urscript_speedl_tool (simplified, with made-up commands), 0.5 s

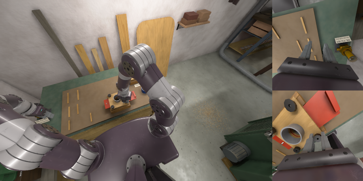R -82 663 322, -1 100 0, 100 1 -10, 25. L -604 621 187, 0 100 1, -100 0 -1, 40. Base. Camera 1614, 0 84 54, 100 0 0

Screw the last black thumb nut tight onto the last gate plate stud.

right: speedl(in_tool([-0.001, -0.001, 0.014, 0.00, 0.00, -1.00]), a=5)
right: rq_move(255)
left: speedl(in_tool([0.000, 0.000, 0.000, 0.00, 0.00, 0.00]), a=5)
left: rq_move(147)
set_base([0.000, 0.000, 0.000])
